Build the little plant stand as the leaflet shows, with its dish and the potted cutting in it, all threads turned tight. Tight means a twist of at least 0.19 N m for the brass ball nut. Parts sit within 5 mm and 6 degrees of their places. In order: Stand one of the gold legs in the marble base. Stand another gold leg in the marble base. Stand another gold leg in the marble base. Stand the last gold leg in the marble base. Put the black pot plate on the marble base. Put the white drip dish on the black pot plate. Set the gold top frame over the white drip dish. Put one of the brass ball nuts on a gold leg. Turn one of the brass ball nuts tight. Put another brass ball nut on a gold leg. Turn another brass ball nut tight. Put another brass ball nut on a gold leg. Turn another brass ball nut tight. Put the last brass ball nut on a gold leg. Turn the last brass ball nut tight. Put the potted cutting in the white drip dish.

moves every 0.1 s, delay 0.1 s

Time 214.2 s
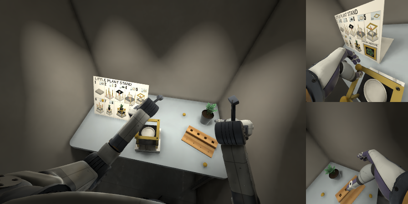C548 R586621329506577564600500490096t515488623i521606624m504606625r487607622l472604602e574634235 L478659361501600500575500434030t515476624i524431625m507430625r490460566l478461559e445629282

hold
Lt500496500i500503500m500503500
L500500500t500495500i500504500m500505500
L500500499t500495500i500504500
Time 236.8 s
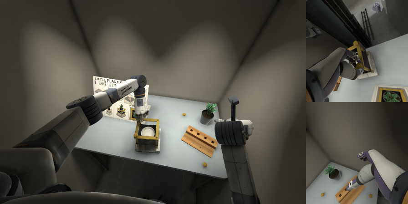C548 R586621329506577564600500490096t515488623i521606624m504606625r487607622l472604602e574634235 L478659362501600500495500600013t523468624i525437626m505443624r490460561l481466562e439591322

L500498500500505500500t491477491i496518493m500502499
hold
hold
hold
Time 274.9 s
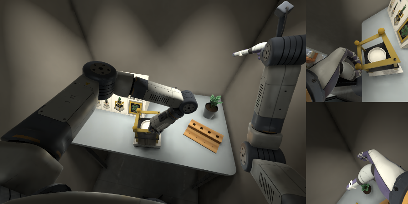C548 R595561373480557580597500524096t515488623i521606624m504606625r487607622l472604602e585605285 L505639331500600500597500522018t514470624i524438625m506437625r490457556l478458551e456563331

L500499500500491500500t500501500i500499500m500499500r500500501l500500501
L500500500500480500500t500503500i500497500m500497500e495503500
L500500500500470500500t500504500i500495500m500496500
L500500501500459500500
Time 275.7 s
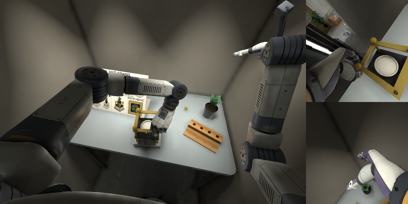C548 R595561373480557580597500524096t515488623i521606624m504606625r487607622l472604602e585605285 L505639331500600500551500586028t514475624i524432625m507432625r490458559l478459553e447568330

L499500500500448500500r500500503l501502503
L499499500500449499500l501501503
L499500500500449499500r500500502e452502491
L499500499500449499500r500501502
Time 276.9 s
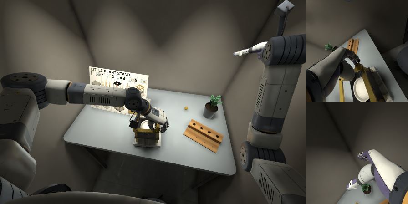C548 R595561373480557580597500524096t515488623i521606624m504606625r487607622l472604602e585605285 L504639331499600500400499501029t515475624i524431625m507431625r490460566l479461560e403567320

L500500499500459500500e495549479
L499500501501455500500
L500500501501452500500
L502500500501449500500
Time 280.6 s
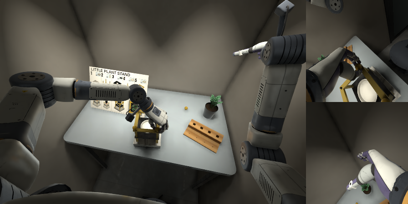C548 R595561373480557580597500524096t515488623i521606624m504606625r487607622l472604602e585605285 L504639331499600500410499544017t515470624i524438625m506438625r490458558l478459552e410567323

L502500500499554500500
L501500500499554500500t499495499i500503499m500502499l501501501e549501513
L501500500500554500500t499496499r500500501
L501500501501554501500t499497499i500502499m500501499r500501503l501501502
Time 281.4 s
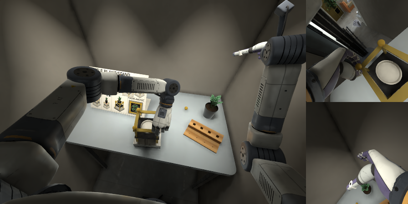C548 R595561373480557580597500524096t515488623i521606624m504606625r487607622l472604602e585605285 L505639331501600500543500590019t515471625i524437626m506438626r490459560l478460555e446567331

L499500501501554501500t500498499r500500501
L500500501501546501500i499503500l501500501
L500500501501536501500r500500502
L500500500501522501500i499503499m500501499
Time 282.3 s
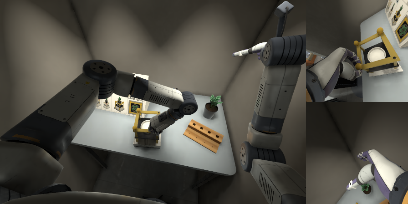C548 R595561373480557580597500524096t515488623i521606624m504606625r487607622l472604602e585605285 L505640330500600500598500519019t515471624i524437626m506438625r490459563l479460556e457562331

L500499500500492500500t500501500i500499500m500499500r500500501e500499500
L500499501500482500500t500503500i500497500m500497500r500500501
L500500501500471500500t500505500i500495500m500495500
L500500501500460499500e488508501
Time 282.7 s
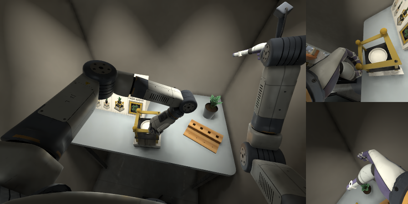C548 R595562373480557580597500524096t515488623i521606624m504606625r487607622l472604602e585605285 L505640331500600500593500537023t515473624i524434626m506436625r490459563l479460556e455564331

L499501500500453499500t500502500i500497500m500496500l500500501
L500500501500450500500r500500502l500500502
L499500500500449500500m500498500e471509500
L499500500500449499500l500500502
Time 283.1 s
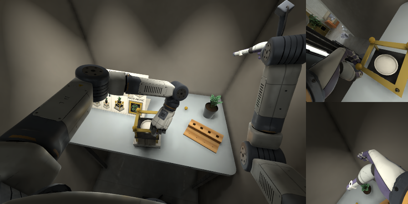C548 R595561373480557580597500524096t515488623i521606624m504606625r487607622l472604602e585605285 L505639331500600500556500583030t514476624i524431626m506432625r490459564l479461557e449567331

L499500500500449499500r500501501
L499500500500449499500e457504495
L499500500500448499500
L499500499500448499500
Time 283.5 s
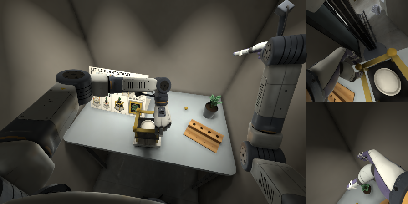C548 R595561373480557580597500524096t515488623i521606624m504606625r487607622l472604602e585605285 L505639331499600500485499599030t514476624i524431626m506431625r490460566l479461559e433569329

L499500499500449499500e455498488
L499500499500450499500
L500500499501449499500
L500500499501455499500e473484491
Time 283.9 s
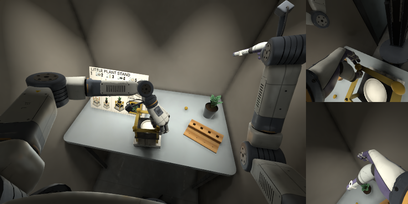C548 R595561373480557580597500524096t515488623i521606624m504606625r487607622l472604602e585605285 L505639331499600500421499562030t514476624i524431626m506431625r490460566l479461559e414568325

L500499499501462499500
L500500498500466499500e486493494
L501500498500466499500e486516489
L501500498500465500500e485537483
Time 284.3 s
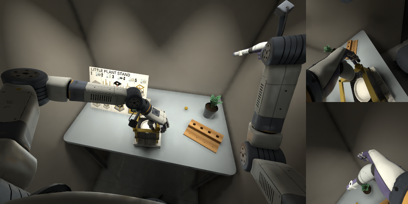C548 R595561373480557580597500524096t515488623i521606624m504606625r487607622l472604602e585605285 L504639331499600500400499500030t514476624i524431626m506431625r490460566l479461559e403566320

L500499499500464500500e490547480
L500500500500458500500e498548481
L500500501501451500500
L501500501501448500500
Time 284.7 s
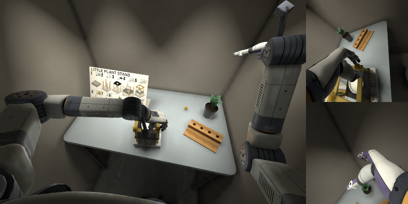C548 R595561373480557579597500524096t515488623i521606624m504606625r487607622l472604602e585605285 L505639330499600499411499454030t514476624i524431626m506431625r490460566l479461559e401581314

L502500500501449500500
L501500500501456500500e534528502
L500500500500467501500
L500500499500481501500
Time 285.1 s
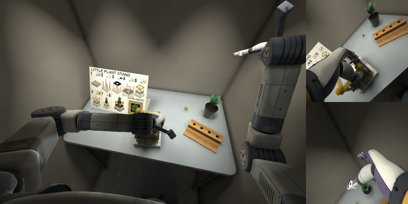C548 R595561373480557580597500524096t515488623i521606624m504606625r487607622l472604602e585605285 L505639330501600500463501407030t514476624i524431626m506431625r490460566l479461559e411595312

hold
hold
hold
L500501501t501495500i500507499m500505500
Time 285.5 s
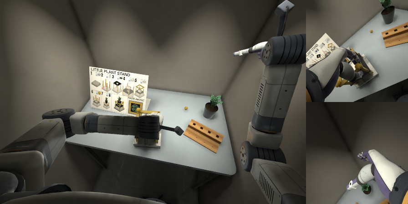C548 R595561373480557580597500524096t515488623i521606624m504606625r487607622l472604602e585605285 L505639330501600500479501402030t514476624i524431626m506431625r490460566l479461559e416598313

L500501502
Lt500495500i500505500m500505500
L499500500500501500500i500501500m500501500
L499500500500509500500t501489497i499505499m500505498r500500498l500500499
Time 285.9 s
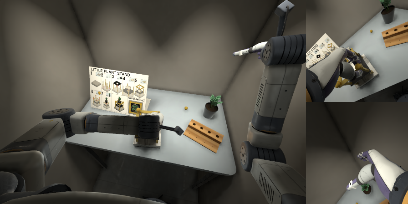C548 R595561373480557580597500524096t515488623i521606624m504606625r487607622l472604602e585605285 L505639331500600500479500402020t515471624i524437625m506436625r490460566l479461559e416598313

L499500500500520500500t502481494i498509497m500509496r500500497l500500497
L499500500500534500500t502482494i499509497l501500497
L499499500500546500500t501484495i499509497r500500497e467467501
L500499500500551500500t500485496m500507498r500500497l501499498
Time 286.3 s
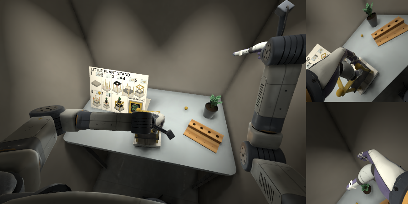C548 R595561373480557580597500524096t515488623i521606624m504606625r487607622l472604602e585605285 L504639330499600500437500422016t516469624i524438625m506437624r490460563l479461556e405589313

L500500500499550500500t500487496i499507498m500506498l500500498
L500499500499544499500t500488496r500500497l500500498e491461511
L500499501499539499500t500490497i499505499m499505499l500500498e502452518
L500499501500535499500t499491498m499504499r500499497l500499498e509453519
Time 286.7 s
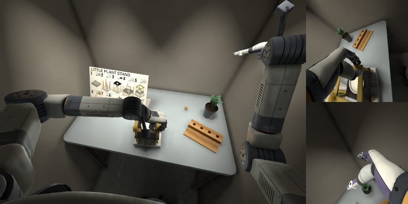C548 R595561373480557580597500524096t515488623i521606624m504606625r487607622l472604602e585605285 L504639330499600500405499470017t516469624i524438625m507437625r491460560l479460554e401578315

L500499502500534499500t499492498i499504499l500499498e514465516
L500500502500534500500t499493498m500503499l500499498
L500500502500534500500t499494498i499503499m501502499r499499499
L500500501499539500500t499495498r499498499
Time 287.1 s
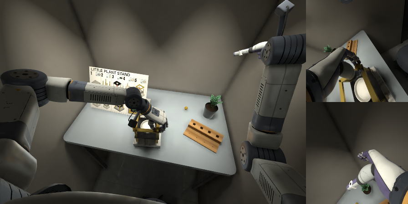C548 R595561373480557580597500524096t515488623i521606624m504606625r487607622l472604602e585605285 L504639331499600501402499519017t516469624i524438625m506437625r491459557l478459552e405563322

L500500501499546500500t499496499i500503499m500502499r499499500l500500501
L501500500499550500500t499493499i500505499m500503499e537509513
L502500500499553500500t499491498m500504499r500499500
L502499500500554500500r500499499l500500499
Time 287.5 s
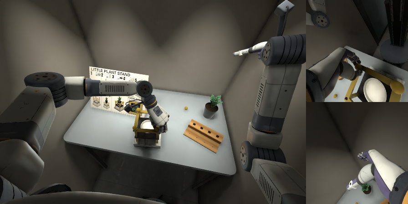C548 R595561373480557580597500524096t515488623i521606624m504606625r487607622l472604602e585605285 L504639331500600501434500575017t516470624i524438625m506437625r490458557l478459552e416568325

L502499499500554501500t499492498e549499511
L502499499500554501500t498494498i499503499m500502499
L502500500500554501500t498496498i499502499l501500500e548494506
L502500499500554501500t498497499m500501499r500501502l501500501
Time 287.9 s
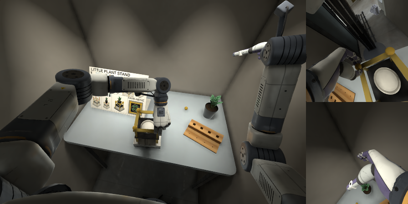C548 R595561373480557579597500524096t515488623i521606624m504606625r487607622l472604602e585605285 L504640331501600501506499600018t516470624i524438625m507437625r490457556l478459551e435569330

L502499499500554501500t498496499l501501502e540491502
L501499499500554501500t499492498i499505499m500503499
L501499499500554501500t500488497i499507499m500505499l500499500e528488500
L501499499500549501500i499507498r500499499l500499499
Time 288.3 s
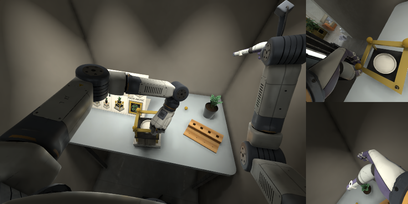C548 R595561373480557580597500524096t515488623i521606624m504606625r487607622l472604602e585605285 L505639331501600500580499559017t515469624i524437626m507437625r490458558l478459553e453564331

L501499499500541501500r500499498
L501499499501527501500t500492498i499505498m499504498l500500499
L501499499501513501500t500494499i499504499m499503499
Lt500495499
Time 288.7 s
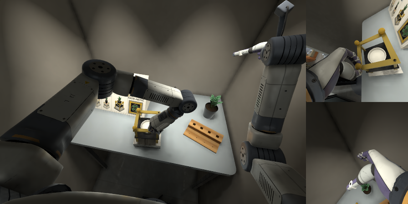C548 R595561373480557580597500524096t515488623i521606624m504606625r487607622l472604602e585605285 L505639331500600500598500522017t515469624i524437625m506437625r490457557l478459552e456562331

L500499500500500500500t499495499
Lt499496499i500504499m501502499r500500501l501500501
Lt499497499i500503499r500501502
L500500500500498500500t500498500i500502500m500501500r500500501l500500501
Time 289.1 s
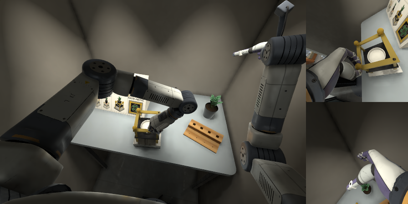C548 R595561373480557580597500524096t515488623i521606624m504606625r487607622l472604602e585605285 L505639331500600500598500521018t515470624i524437626m506437625r490458558l478459552e456562331

L500500500500495500500t500499500i499500500m499500500r500500499l500500499
L500500500500487500500t500502500i499498500m499498500e499501500
L500500500500476500500t500504500i500495500m500496500l500500499
L500500500500464500500t500506500i500494500m500495500r500500502l500501501
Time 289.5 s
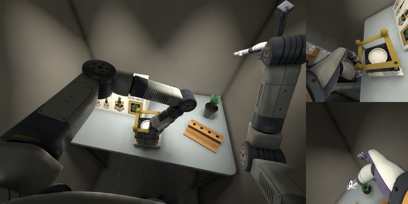C548 R595561373480557580597500524096t515488623i521606624m504606625r487607622l472604602e585605285 L505640331500600500594500534021t515471625i524435626m506435625r490458557l478459551e456562331

L500500500500455500500t500504500r500503503l500501504e483511500
L500500500500450499500r500502506l501501503
L499500501500449499500i500500499r500500504l501501505e470509500
L499500500499449500500m501500500r500500503l501501504
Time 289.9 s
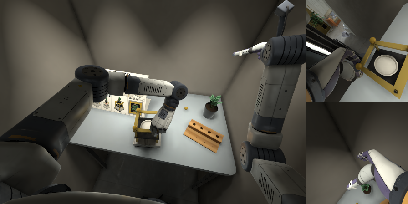C548 R595561373480557580597500524096t515488623i521606624m504606625r487607622l472604602e585605285 L505639331500600501553499585030t515476624i524430626m506431625r490460561l478460555e450566331

L499500500499449500500r500500502l500501504e461506497
L499500500500449499500r500500502l500500502
L499500500501449499500r500500502e453502493
L499501499500449499500r500500502
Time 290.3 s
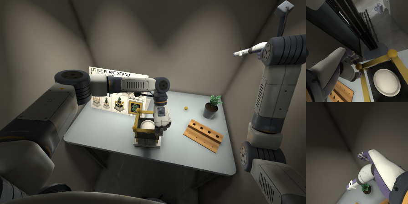C548 R595561373480557580597500524096t515488623i521606624m504606625r487607622l472604602e585605285 L505639331499600500481500598030t515476624i524431625m507431625r490460564l478461559e434569330

L499500499500449499500e452497488
L499499499501449499500
L500499499501449499500
L500500499500453499500e471482491
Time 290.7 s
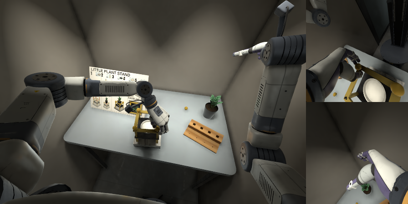C548 R595561373480557580597500524096t515488623i521606624m504606625r487607622l472604602e585605285 L504639331499600500419499559030t515476624i524431625m507431625r490460566l478461559e415569325

L500500499500460499500
L500500499501466499500
L501500498500468500500e487498494
L501499498500468500500e486520489
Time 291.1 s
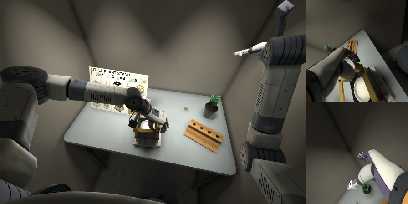C548 R595561373480557580597500524096t515488623i521606624m504606625r487607622l472604602e585605285 L504640331499600500400499505030t515476624i524431625m507431625r490460566l478461559e406562322

L500500498500468500500e486538484
L500500500501465500500e490551480
L500500501501457500500e499554480
L500500501501451500500
